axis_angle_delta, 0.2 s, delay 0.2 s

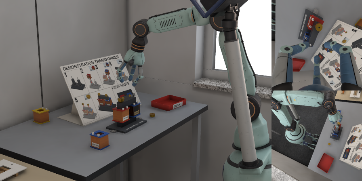R 488 75 219, 28 1 -96, 94 -20 27, 48, tips 0 -32 146, 28 16 146, -28 16 146. Base. Camera -474 1721 717, 47 -84 -28, -87 -49 -1

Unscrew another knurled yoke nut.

position: 1.2 4.7 -0.4; rotation: 0.14 0.53 -0.83 22.8; gripper: 4.9; thumb: 0.0 -0.1 0.0; index: 0.0 0.0 0.0; middle: 0.0 0.0 0.0
base: 0.0 0.0 0.0
